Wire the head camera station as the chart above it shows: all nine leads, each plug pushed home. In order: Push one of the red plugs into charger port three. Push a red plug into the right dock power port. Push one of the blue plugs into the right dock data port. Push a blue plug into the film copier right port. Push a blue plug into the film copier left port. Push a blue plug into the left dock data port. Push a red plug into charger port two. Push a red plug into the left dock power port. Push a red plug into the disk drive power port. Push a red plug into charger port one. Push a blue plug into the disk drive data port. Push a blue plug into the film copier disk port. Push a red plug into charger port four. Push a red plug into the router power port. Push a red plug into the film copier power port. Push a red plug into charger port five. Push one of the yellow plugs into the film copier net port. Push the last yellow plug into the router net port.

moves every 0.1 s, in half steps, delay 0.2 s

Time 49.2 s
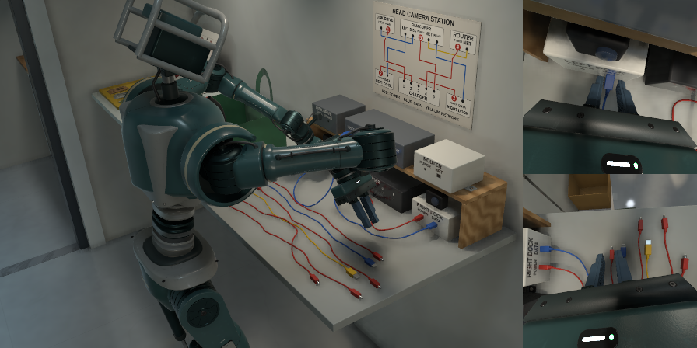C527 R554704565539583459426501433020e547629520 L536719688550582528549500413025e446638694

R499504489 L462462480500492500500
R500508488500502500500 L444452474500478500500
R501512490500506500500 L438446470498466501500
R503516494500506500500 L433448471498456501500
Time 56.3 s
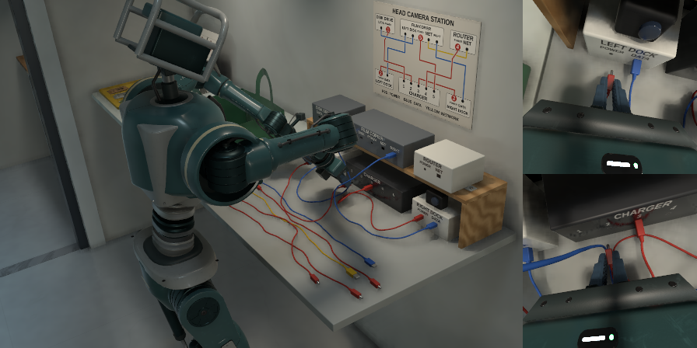C527 R548720650550582529550500413011e533640569 L522720692549582530550501414011e435635698

R523500508 L518498513
R517500509 L517500509
R514498508 L514500508
R511500508 L513500507
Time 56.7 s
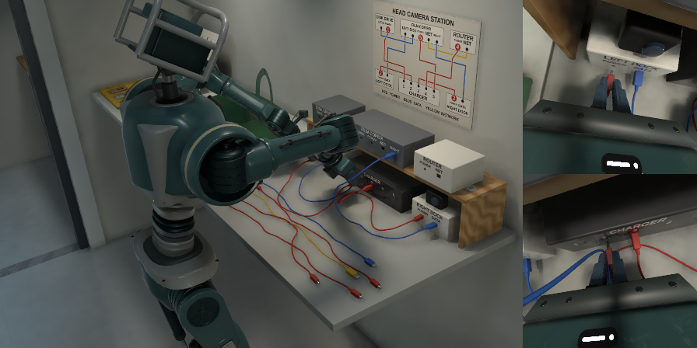C527 R554719651549582529550501413011e534640568 L526719697551582528549500413011e436635698

R515500506 L514498508
R518500508 L517498509
R522500511 L520498512
R525500511 L522498515
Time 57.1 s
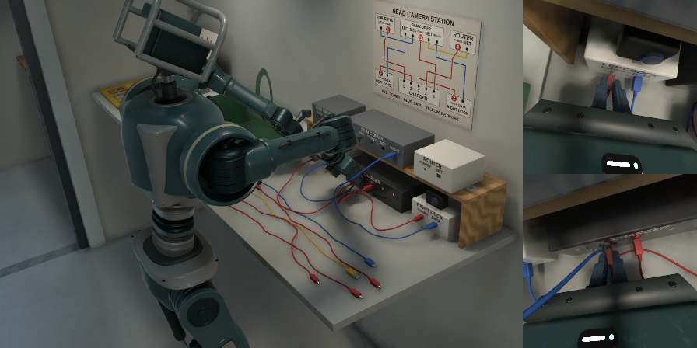C527 R555719652549582529550501413011e533641569 L528720698550582528549500413011e439635697

R527500515 L525498516
R522500511 L521498513
hold
hold
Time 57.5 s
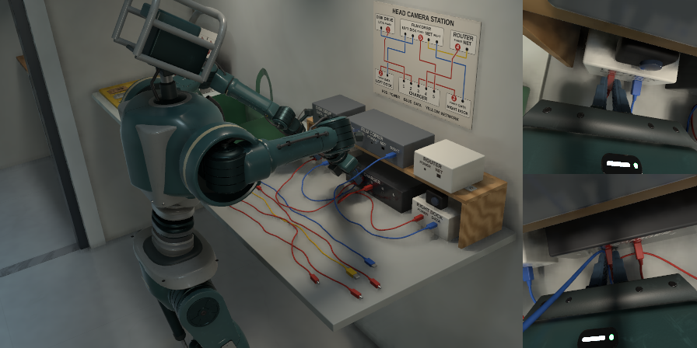C527 R557719653548583528550501413011e532642570 L530720699549583527549500413011e440635697

R512500505 L511498508
R505500502 L504498503
R502500499 L500498500
R499500498 L497498499
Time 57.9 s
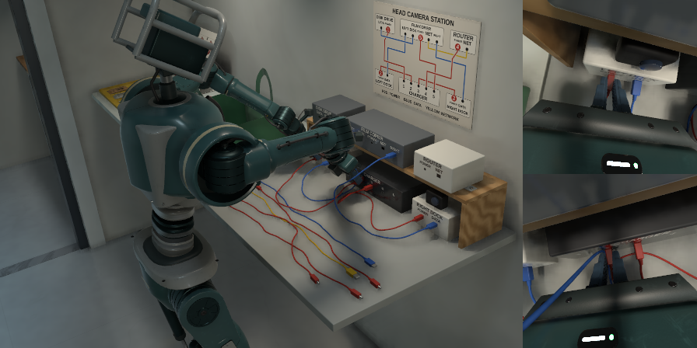C527 R557719653548583529550501413011e532642569 L530720699549582528549500413011e440635697

hold
hold
R499500498500500500510 L499498498500500500510
hold
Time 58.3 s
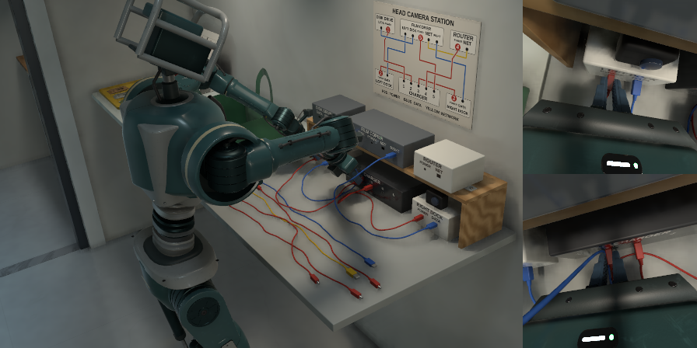C527 R557719653549582529550501413011e533641569 L530720699551582528549500413011e439636697

R499500498
hold
R496498497 L498500501
R481484486 L491492496
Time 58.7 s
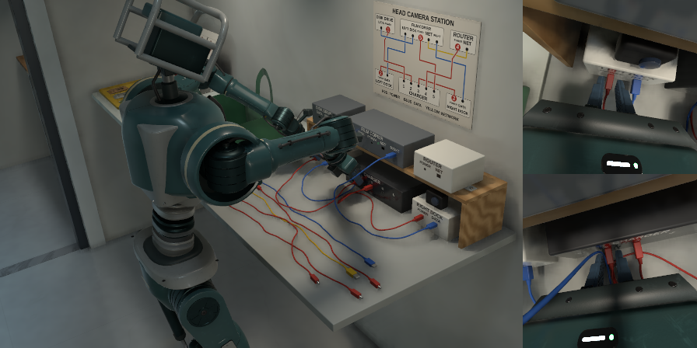C527 R557719652549582529550501413021e533641569 L529719699551582528549500413021e439635697

R466470468 L483482489500498500500
R457462439 L471474484500488500500
R451462415 L462470480500476500500
R450450409 L458474478500468500500e488486502
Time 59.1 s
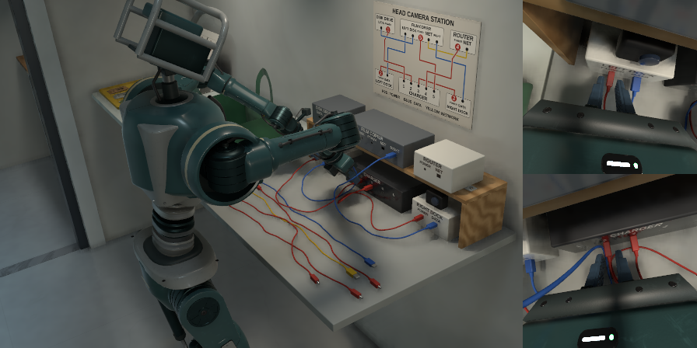C527 R553716649549582530550501413021e535637566 L527718698550582528549500413021e437634698

R446436415500504500500 L454480475500464500500e496488500
R448426426498516501500 L452486476499462503500
R449422428498530501500 L452488476498462501500
R456432417498540501500 L451492474500462500500
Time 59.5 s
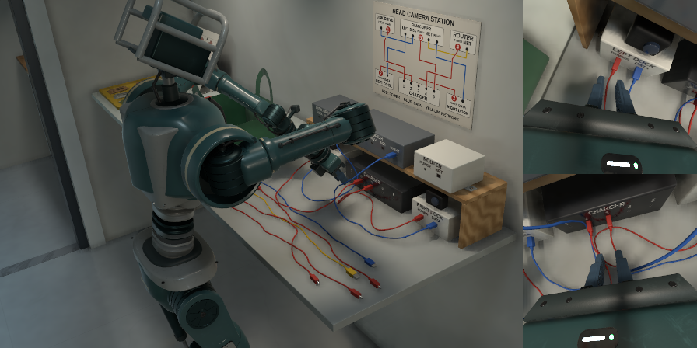C527 R541705630549582530549502413021e541627552 L518712693543581539567499426021e433632699

R470446400498548501500 L450494473501460502500
R489472389498550501500 L451494470501462502500
R509496385498550501500e512490452 L451496470500462500500
R524512382498550501500 L452498472498462501500
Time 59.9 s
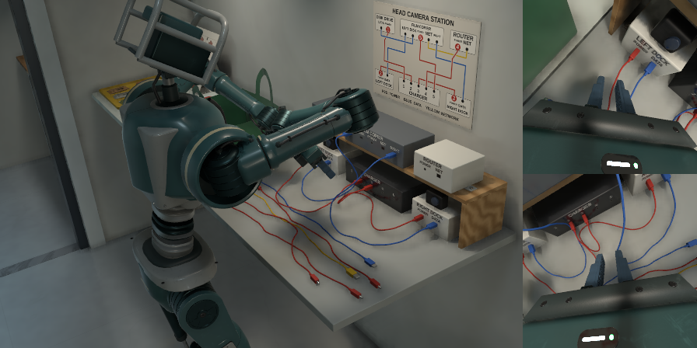C527 R531690612555582515523502403021e541617546 L507710687529582550586500450021e435632698

R528522382497550499500 L451498470498462501500
R530528381497552499500 L450500468500462500500
R530526385498550501500 L451500470501462502500
R528524386498548501500 L451500470499462503500
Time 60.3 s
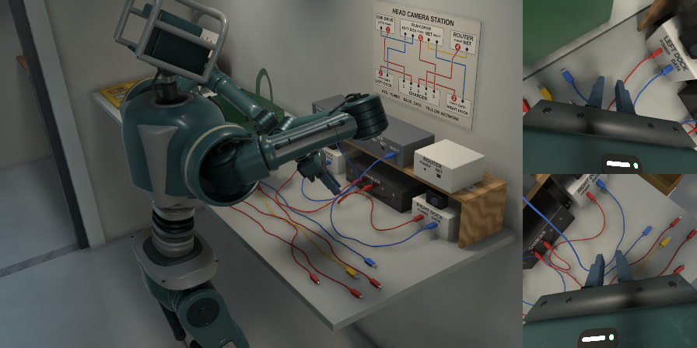C527 R535691586556582494486502401021e544617533 L496709681514582555597499477021e438633697

R528526386498548501500 L453502469500462500500
R527530389500550500500e489518415 L453508469500462500500
R528538390499550498500 L454516471500460500500
R529558408497548499500 L464530476500462500500
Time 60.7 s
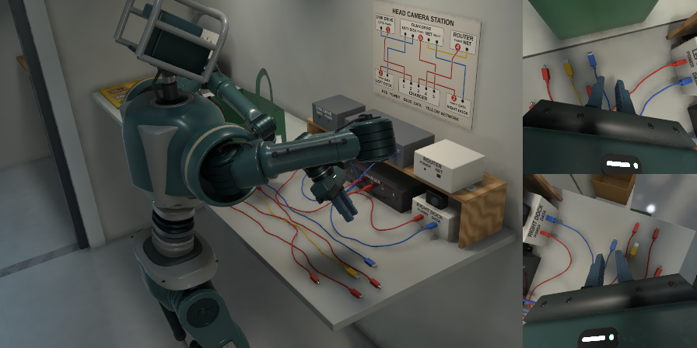C527 R541696564551583475455501411021e545622513 L486709675499582557600500502021e441636696

R527574425498546501500 L477540483498464501500
R523574451500540500500 L488540491499468503500
R517562472500530500500e500548496 L498534497500476500500
R509542488500518500500e502538499 L501522502500486500500
